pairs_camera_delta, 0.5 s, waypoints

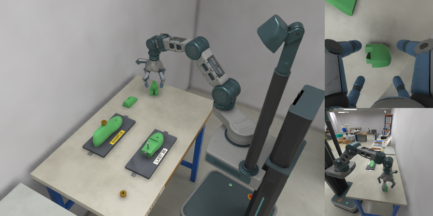R -50 -167 1803, -2 75 66, 72 -45 53, 103, tips 0 -60 157, 61 0 157, 0 61 157, -62 0 157. Base. Camera 1149, 2 -75 -66

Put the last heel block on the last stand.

position x=-1 y=+37 z=+33 rotation rx=+0.0 ry=+0.0 rz=+0.1 grip=-17 thumb thumb_x=+0 thumb_y=+10 thumb_z=+0 index index_x=-9 index_y=+0 index_z=+0 middle middle_x=+0 middle_y=-9 middle_z=+0 ring ring_x=+9 ring_y=+0 ring_z=+0
